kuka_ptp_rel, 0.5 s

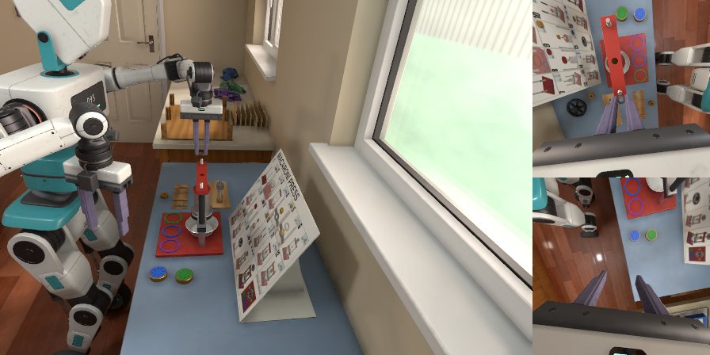R joints 107 84 -86 120 -78 107 -42, 339 -390 267, 0 0 -100, 98 -19 0, 68. L joints 102 10 -84 75 -80 101 -14, 484 15 286, -1 0 -100, -99 -17 1, 18. Torso joints 375. Base. Camera 671 -1016 786, 3 87 -49, 100 1 9

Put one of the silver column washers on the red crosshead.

R: PTP_REL {A1 -0.04, A2 0.04, A3 -0.03, A4 -0.09, A5 -0.04, A6 -0.05, A7 -0.13}
L: PTP_REL {A1 -0.43, A2 -1.32, A3 -0.33, A4 -1.34, A5 -0.46, A6 -0.47, A7 -0.16}
L: GRIP(0.3)
